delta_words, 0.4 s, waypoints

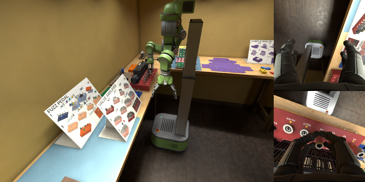R 114 595 1387, 0 100 -1, 3 -1 -100, 0, tips 19 -7 146, 18 6 146, -18 19 147, -18 -19 146. L 157 519 798, 0 100 0, -98 0 18, 126, tips 18 74 147, 18 -74 147, -18 -74 147, -18 74 147. Base. Camera 722, -2 51 86, 100 4 0

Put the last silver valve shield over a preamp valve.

R left 1 down 5 away 6 ccw 19t500502499i500497499m500495498r500505499 L right 0 B500500500
